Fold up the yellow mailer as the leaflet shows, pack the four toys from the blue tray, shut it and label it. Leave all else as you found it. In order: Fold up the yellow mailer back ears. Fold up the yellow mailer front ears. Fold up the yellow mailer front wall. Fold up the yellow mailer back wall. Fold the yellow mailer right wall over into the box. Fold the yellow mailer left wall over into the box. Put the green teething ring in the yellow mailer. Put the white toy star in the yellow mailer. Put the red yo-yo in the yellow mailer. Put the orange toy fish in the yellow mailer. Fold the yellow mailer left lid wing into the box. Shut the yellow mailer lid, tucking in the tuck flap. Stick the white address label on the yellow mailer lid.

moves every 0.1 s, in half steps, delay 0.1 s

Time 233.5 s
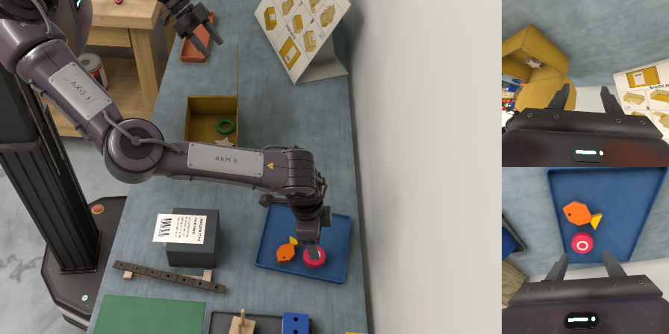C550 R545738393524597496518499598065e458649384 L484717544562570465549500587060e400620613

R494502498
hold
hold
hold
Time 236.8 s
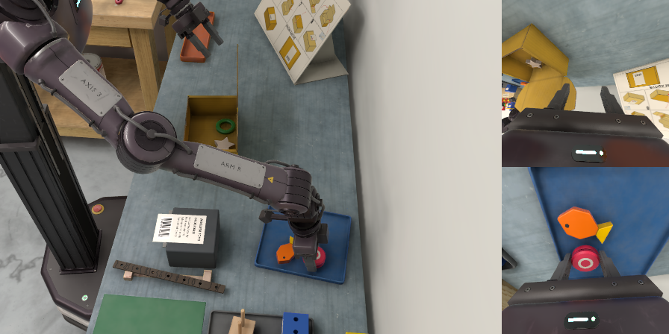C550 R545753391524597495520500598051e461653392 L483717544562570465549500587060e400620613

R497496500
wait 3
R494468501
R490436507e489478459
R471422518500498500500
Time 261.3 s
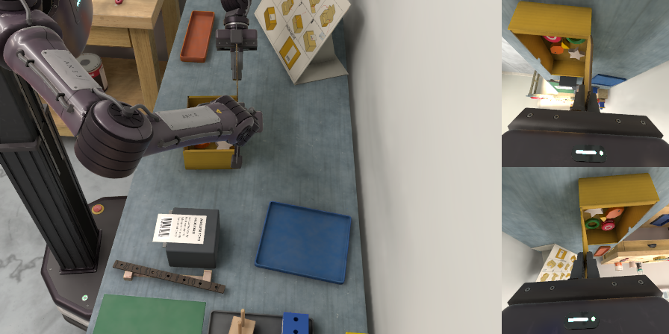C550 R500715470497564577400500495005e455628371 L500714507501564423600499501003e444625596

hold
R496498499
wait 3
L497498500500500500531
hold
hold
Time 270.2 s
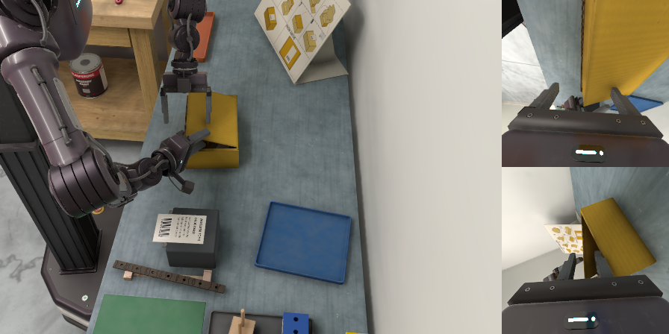C550 R479730468559524577467594496035e439653370 L467728479501587450600499501100e459629578

R485490451e472478471
R480486437e462470464 L496502502
R461484432498506499500 L494514501
R444482432498512499500 L492526501
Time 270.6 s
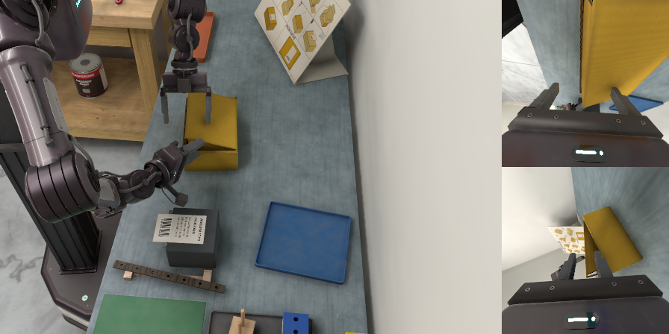C550 R476728458559524577467594496035e433648364 L467728479501587450600499501100e459629578

R437484432497514500500 L492530501
R439488431497514500500 L493528502
R442492428498514499500 L496524502
R444496425498514499500e461486485 L496520502
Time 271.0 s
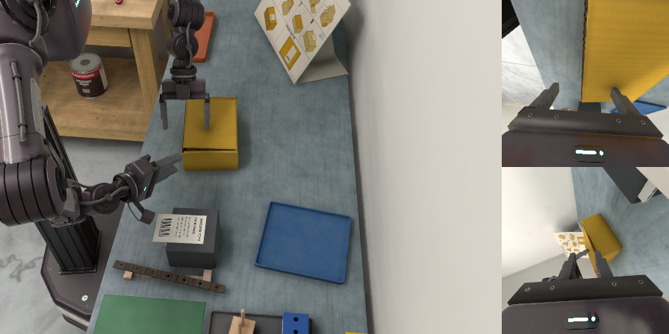C550 R462725440568525569467594498035e424642358 L466734479501587450600499501100e459633577

R447504422499514502500e458490488 L499516502
R452508418499514502500e459494491 L499512502
R460514417498516499500e465502496 L498512503500500503500
R470522414497516500500e466508499
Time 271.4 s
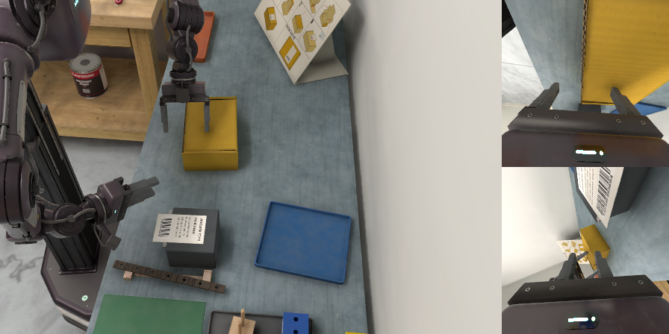C550 R452725424573527562466594500035e415639355 L466736479502587450600498501100e459634577

R477528415497514500500e463512502 L498510503
R483528419497514500500e465516503
R490518450e478512503
hold
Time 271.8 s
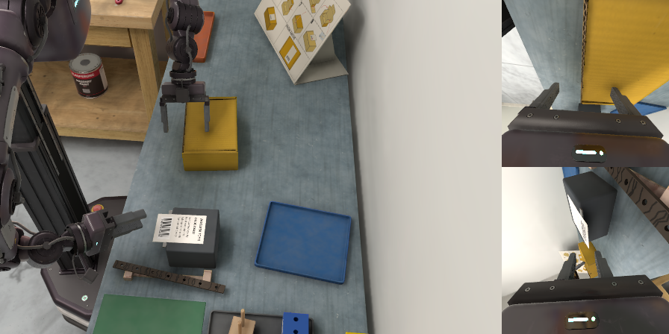C550 R447731405580528553466594502035e407642355 L466736479502586450600498501100e458634577

R500498503500502500500
hold
R499500502
hold
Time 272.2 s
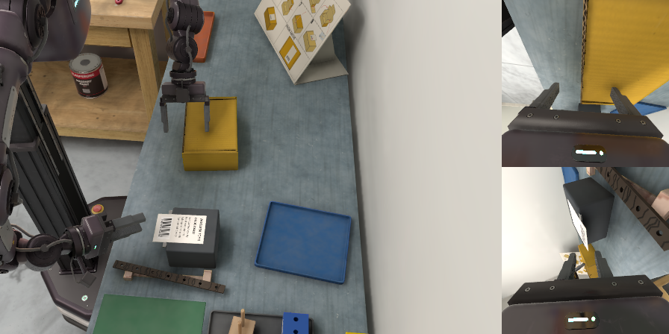C550 R446732403581528552466594503035e406642356 L466736479502586450600498501100e458634577

hold
R516508502500500500493 L496486502
R532516501e500506503 L502464507
R537512501498500499500e502502501 L527456528499500502500
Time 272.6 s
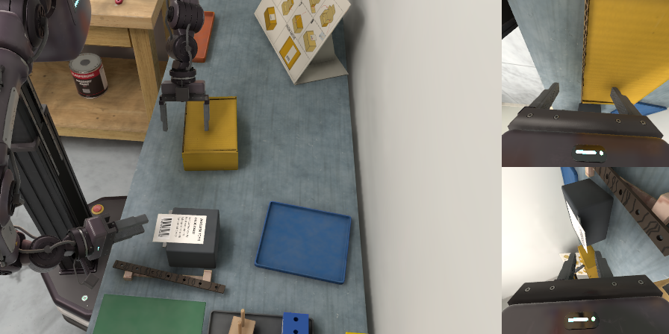C550 R449733403581528552466594503035e406643356 L466734479501587450600499501100e459634577

R531506499e503498500 L549466558
R524500501 L559470570500500497500
R514500501 L561472572e480464533
L561474569500500497500e481466528
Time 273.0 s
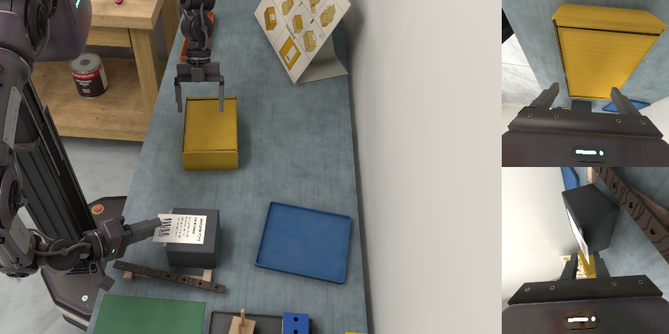C550 R455735403581528552466594502028e407643356 L475727489502587450600498501100e455626585

L558476562e483472522
L535484539e490482513
L511494516501500498500
hold
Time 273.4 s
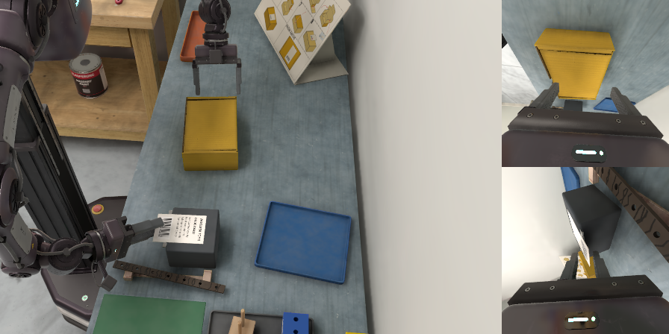C550 R456735403581528552466594502028e407643356 L487723502503587450600497501100e451620590

hold
hold
hold
R498498503
R499498504
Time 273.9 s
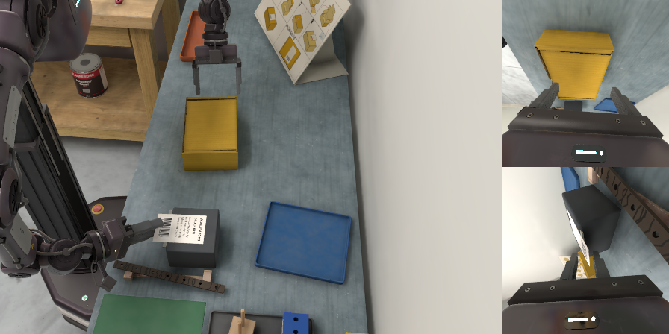C550 R456735403581528552466594502028e407643356 L487723502504587450600496501100e451620590

hold
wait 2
R498498503500500500472 L498500503500500500460
R499496502 L498500503500500500460
R499494502 L498500503500500500460
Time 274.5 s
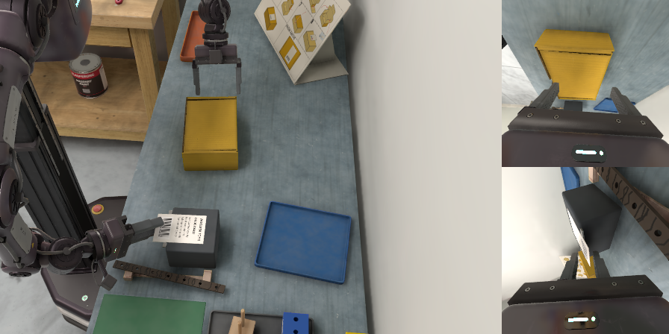C550 R456735403581528552466594502028e407643356 L487723502504587451600496501100e451620590

R499494502
L497498500
L497498500498500499460
L499498502498500499460
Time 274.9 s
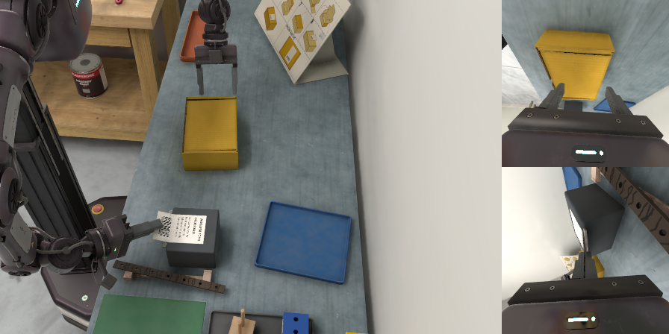C550 R457734403581527552467594502000e407642356 L487723502504587450600496501072e451620590

L499500502500500500460
L499500502500500500460
hold
hold
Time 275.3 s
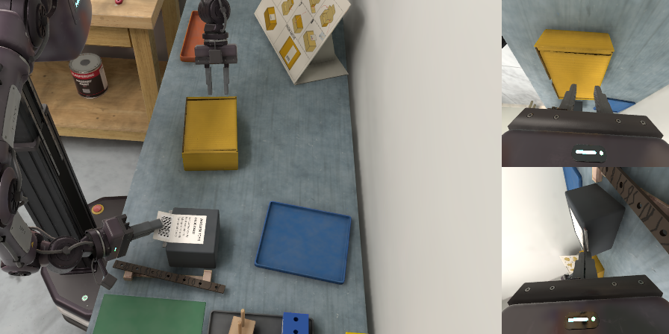C550 R457734403581527552467594502000e407642356 L487723502504587450600496501026e451620590

L497498500
hold
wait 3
R499486502
R499468502
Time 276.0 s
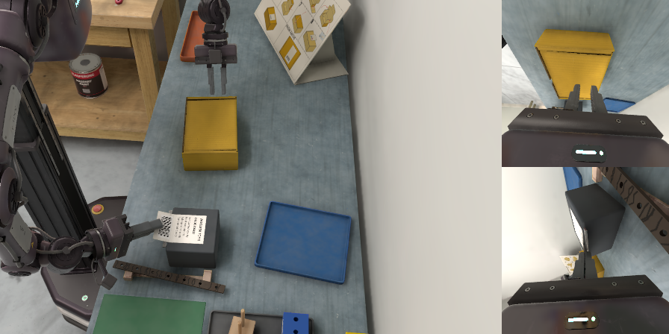C550 R457734403581527552467594502000e407642356 L487723502504587450600496501020e451620590

R502448501
R504436505
R506426522500498500500
R506426545500496500500
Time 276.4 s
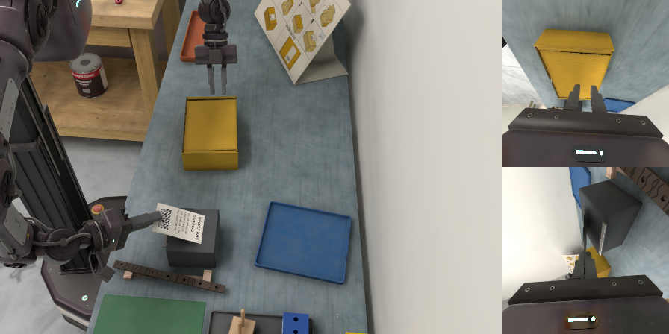C550 R457724403581528552466594502000e409632353 L487723502504587450600496501020e451620590

R509450570
R515478592
R516494601500496500500
R516500601
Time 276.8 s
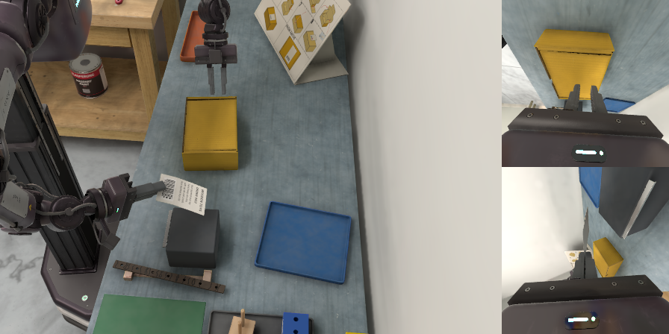C550 R460713417580528553466594502000e410626351 L487723502504587450600496501020e451620590

R518502599500496500500
R518502599
R518500599500496500500
R518500599
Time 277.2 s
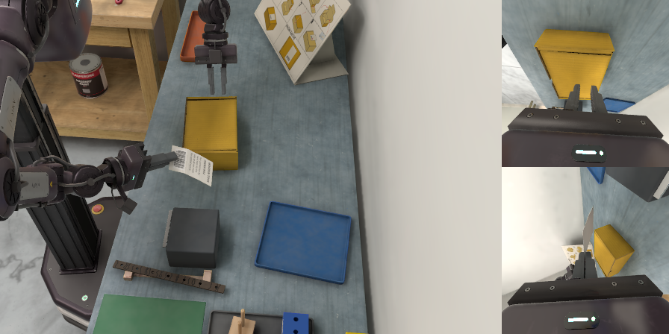C550 R464713437579528555466594501000e410637354 L487723502504587450600496501020e451620590

R518502599500496500500e516570532
R518502599
R518502599500496500500
R516504598
